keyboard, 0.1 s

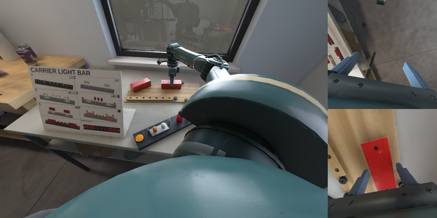R 53 418 673, 0 100 0, 1 0 100, 68. L -498 187 20, 0 100 0, -62 0 -78, 110. Base. Head -52 46. Camera 472, 0 72 70, 100 0 0

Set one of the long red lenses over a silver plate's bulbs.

R> f3
